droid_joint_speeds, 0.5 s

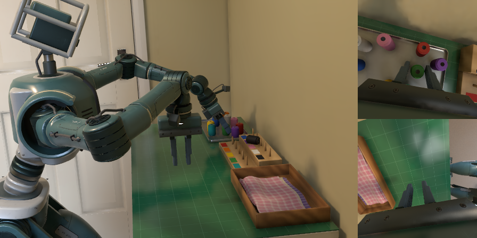R joints 101 63 -84 119 -78 101 -32, 380 -260 133, 0 0 -100, -100 1 0, 24. L joints 104 53 -117 83 83 -49 -145, 621 351 30, 50 0 -87, 0 -100 0, 40. Torso joints 252. Base. Camera 262 -1543 582, 9 96 -25, 99 -11 -6

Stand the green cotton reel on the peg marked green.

[0.00, 0.00, 0.00, 0.00, 0.00, 0.00, 0.00, 0.78, -0.03, 0.00, 0.00, -0.01, -0.02, 0.03, 0.01, 0.64, 0.000, 0.000, 0.000, 0.000]
